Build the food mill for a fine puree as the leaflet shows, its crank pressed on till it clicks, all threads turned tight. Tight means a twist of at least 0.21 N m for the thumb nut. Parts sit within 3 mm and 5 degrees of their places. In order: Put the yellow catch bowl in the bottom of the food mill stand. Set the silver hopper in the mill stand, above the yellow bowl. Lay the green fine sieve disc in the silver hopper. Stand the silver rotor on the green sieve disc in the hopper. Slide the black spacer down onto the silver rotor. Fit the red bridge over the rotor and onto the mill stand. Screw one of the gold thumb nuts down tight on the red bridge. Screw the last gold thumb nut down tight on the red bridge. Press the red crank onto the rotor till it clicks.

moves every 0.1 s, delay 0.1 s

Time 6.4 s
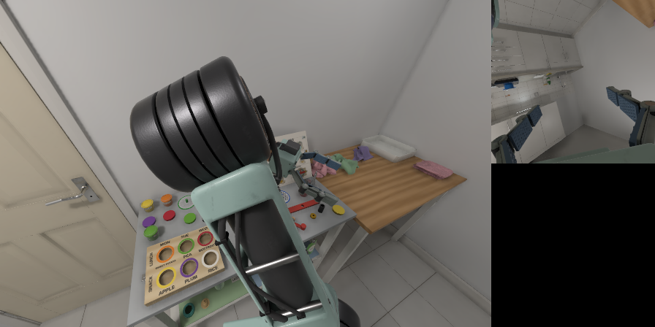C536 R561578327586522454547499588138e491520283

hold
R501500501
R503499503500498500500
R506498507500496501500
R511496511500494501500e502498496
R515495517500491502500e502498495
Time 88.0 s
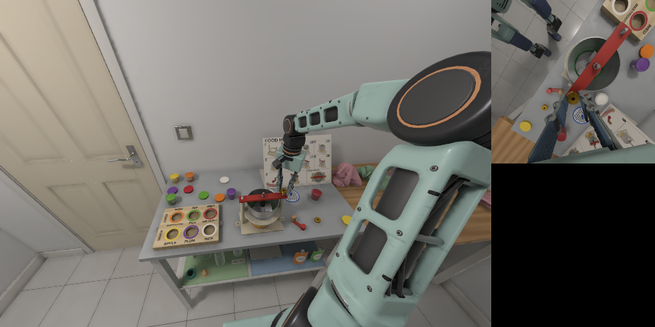C536 R540626370500600500415500552027e557519292

R500505500
R500504500
R500500500
hold
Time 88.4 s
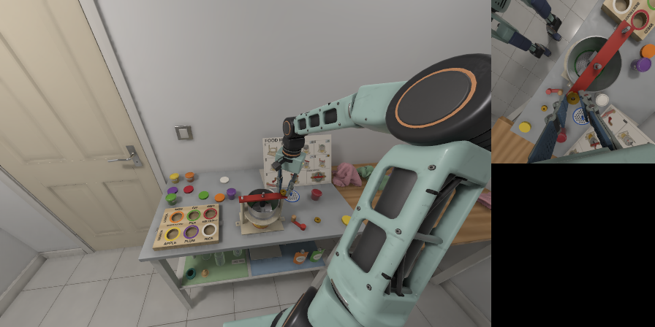C536 R540628370500600500415500552027e557520293

hold
hold
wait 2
R500500500500523500508
R500500500500547500500
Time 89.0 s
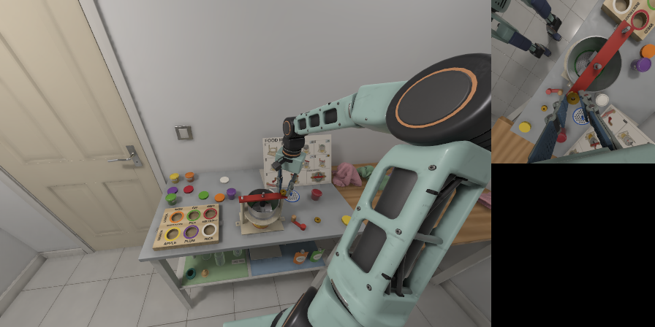C536 R540628370500600500415500552027e557519293

R500500500500556500500
R500500500500555500500
R500500500500555500500
R500500500500555500500
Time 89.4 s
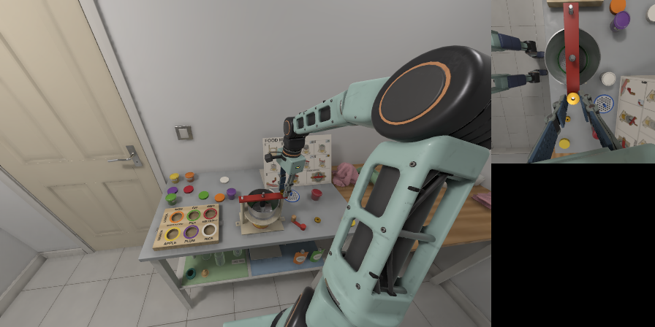C536 R540628370500600500475500597028e551517293

R499500500499556500500
R499500500499555500500
R499500500500556500500
R499500500500556500500
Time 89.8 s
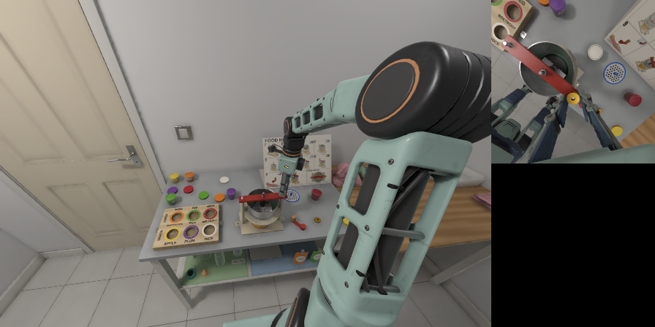C536 R540628370500600500556500583028e545516293

R499500500500556500500
R499500500500555500500
R499500500500556500500e495500501
R499500501500556500500
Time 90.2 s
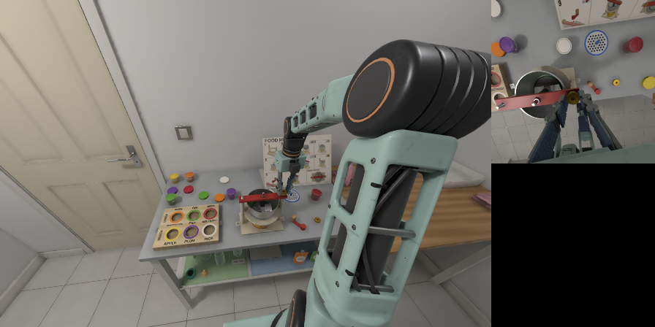C536 R540628370500600500599500514028e541515293

R499500501500555500500
R499500501500556500500
R499500501500556500500
R499500501500555500500
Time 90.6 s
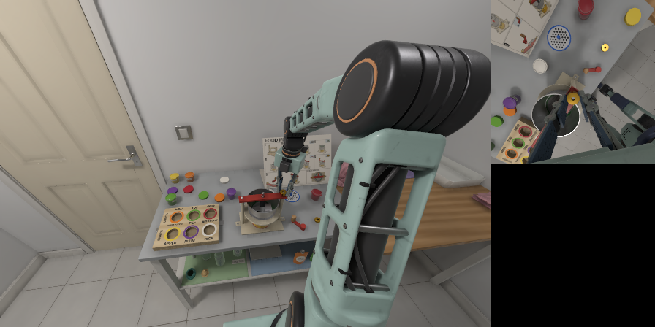C536 R540628370501600500575499434028e538515294

R499500501500556500500
R499500501500556500500
R499500501501556500500
R499500501501556500500
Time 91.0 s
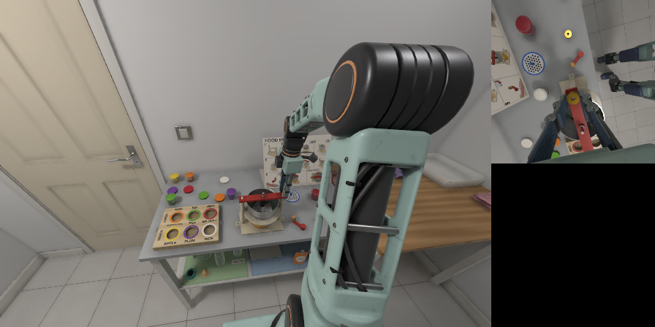C536 R540628370500600499502499400028e534515294

R500500501500555500500
R500500501500552500500
R500500501500533500500
hold
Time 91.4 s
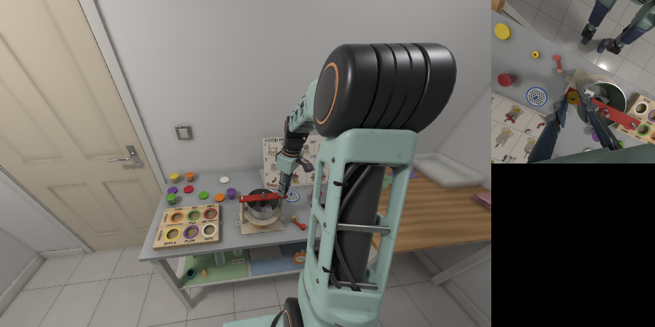C536 R541628370500600499427500432028e531515294

hold
hold
R500501500501476500510e507499499
R500501500501452500508
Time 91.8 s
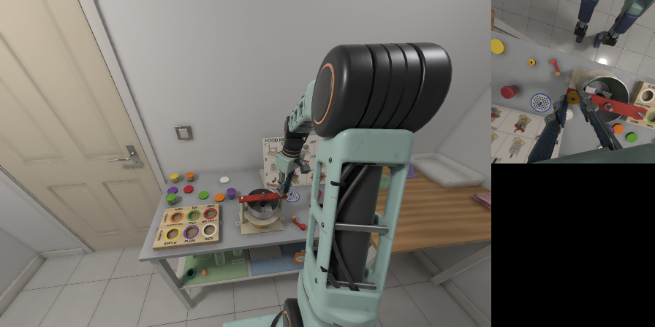C536 R541628370500600499421500439028e531515295

R501501499500443500500
R500501499500442500500
R501501500500443500500
R501500500500442500500
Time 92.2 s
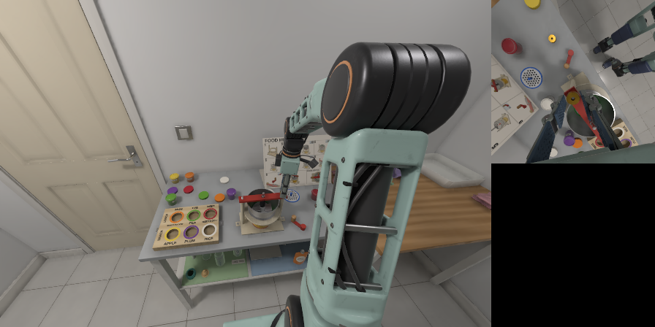C536 R541629370500600500488500401036e534515294

R500500500500442500500
R500500500500443500500
R500500500500443500500
R500500500500443500500e511502500
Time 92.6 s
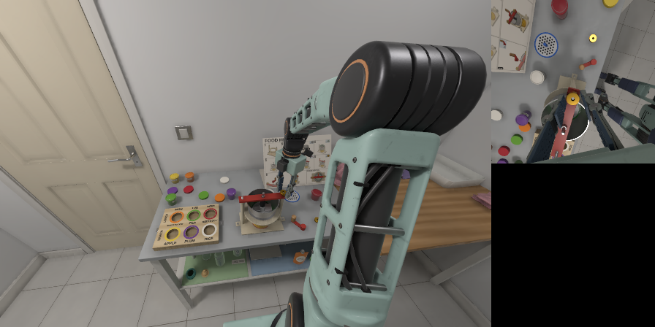C536 R541629370500600500568500427036e537515294

R500500500500442500500
R501500500500442500500
R500500500500442500500
R500500500500443500500
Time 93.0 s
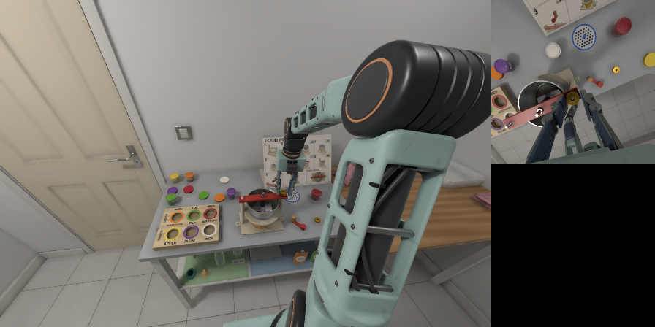C536 R541629370500600500600500505036e542516293

R500500500500443500500
R500500500500442500500
R500500500500442500500
R500500499500443500500e514503500
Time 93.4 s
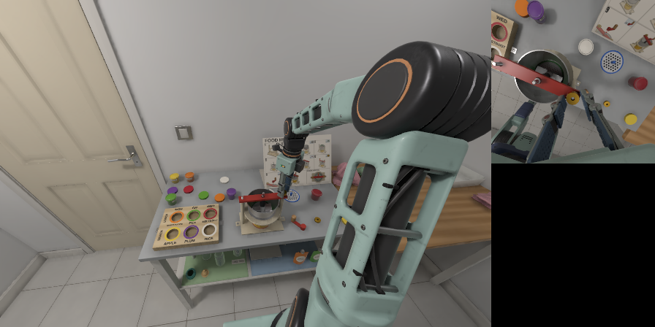C536 R541629370500600500560500580036e545516293

R500500500500442500500
R501500500500443500500
R500501500500442500500
R500501500500442500500
